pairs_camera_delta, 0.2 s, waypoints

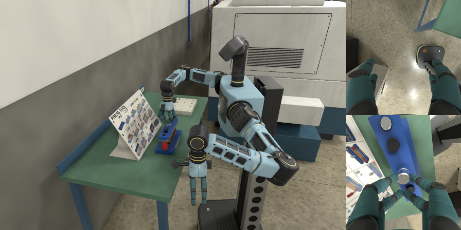R -37 38 1439, -2 92 40, 83 24 -50, 20, tips 19 -18 131, 19 19 131, -19 7 127, -19 -7 127. L 89 269 887, 3 88 47, -1 -47 88, 112, tips 19 66 131, 19 -66 131, -19 -66 131, -19 66 131. Base. Camera 1738, -3 -88 -47

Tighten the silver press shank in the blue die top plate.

R: position x=-6 y=-4 z=+8 rotation rx=+1.1 ry=+33.1 rz=+17.6 grip=-16 thumb thumb_x=+0 thumb_y=+10 thumb_z=-3 index index_x=+0 index_y=-12 index_z=-4 middle middle_x=+0 middle_y=-1 middle_z=+0 ring ring_x=+0 ring_y=+2 ring_z=-1 | L: position x=+0 y=+0 z=+0 rotation rx=-0.1 ry=+0.0 rz=+0.1 | base forward=+0 left=+0 turn_left=+0.0
